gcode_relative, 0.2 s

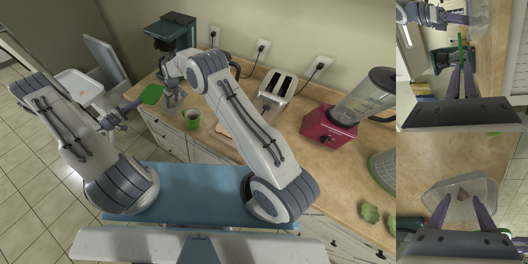R 777 181 29, 13 16 -98, -78 63 0, 54. L 730 350 83, 80 -61 0, 0 0 -100, 8. Camera 228 3 621, 51 2 -86, 4 -100 0

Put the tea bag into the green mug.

T1 G91 G1 X0.2 Y0.3 Z0.0 A0.0 B0.0 C0.0 S14.5
T2 G91 G1 X0.0 Y0.0 Z0.0 A0.0 B0.0 C0.0 S0.0
